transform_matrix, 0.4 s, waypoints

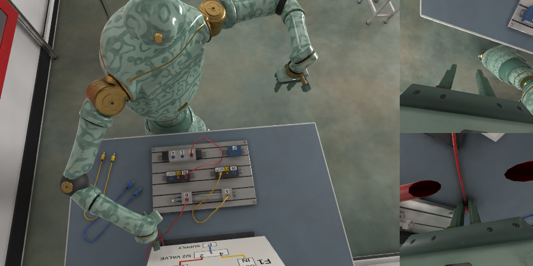R 405 -436 814, -18 1 -98, -8 -100 0, 12. L 420 342 1020, 1 0 -100, -58 -81 0, 46. Base. Camera 535 -291 1904, -23 25 -94, 70 72 2
right matrix: 0.981 -0.080 -0.175 0.405 -0.079 -0.997 0.012 -0.436 -0.176 0.002 -0.984 0.814; gripper: 0.012
left matrix: 0.813 -0.582 0.011 0.420 -0.582 -0.813 -0.003 0.342 0.011 -0.004 -1.000 1.020; gripper: 0.046
base: 0.000 0.000 0.000

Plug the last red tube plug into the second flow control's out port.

right matrix: 0.874 -0.470 -0.127 0.379 -0.467 -0.883 0.054 -0.462 -0.138 0.012 -0.990 0.817; gripper: 0.000
